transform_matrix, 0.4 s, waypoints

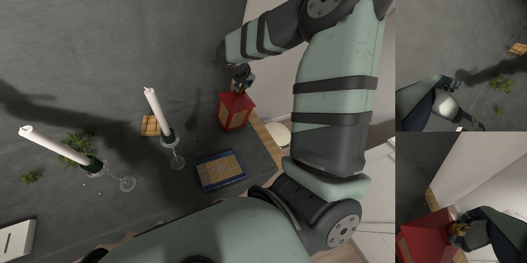R 508 -359 233, 0 0 -100, 30 -96 0, 19, tips 14 24 104, 20 57 106, 5 55 105, -9 36 47. L 418 552 520, 0 0 -100, -98 19 0, 81, tips 13 10 103, 18 -89 104, 3 -90 105, -11 -90 102. Base. Head -20 59. Camera 117 -22 687, 48 -18 -86, -34 -94 0
right matrix: 0.955 0.296 0.003 0.508 0.296 -0.955 0.001 -0.359 0.003 0.000 -1.000 0.233; gripper: 0.019; thumb: 0.014 0.024 0.104; index: 0.020 0.057 0.106; middle: 0.005 0.055 0.105; ring: -0.009 0.036 0.047
left matrix: -0.193 -0.981 -0.002 0.418 -0.981 0.193 -0.001 0.552 0.001 0.002 -1.000 0.520; gripper: 0.081; thumb: 0.013 0.010 0.103; index: 0.018 -0.089 0.104; middle: 0.003 -0.090 0.105; ring: -0.011 -0.090 0.102
base: 0.000 0.000 0.000
head: -0.348 1.030

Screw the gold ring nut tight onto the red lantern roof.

right matrix: 0.938 0.346 -0.003 0.510 0.346 -0.938 0.003 -0.358 -0.002 -0.004 -1.000 0.232; gripper: 0.021; thumb: 0.014 0.023 0.104; index: 0.020 0.058 0.106; middle: 0.005 0.056 0.105; ring: -0.009 0.035 0.047
left matrix: -0.181 -0.983 -0.005 0.419 -0.983 0.181 0.002 0.553 -0.001 0.005 -1.000 0.519
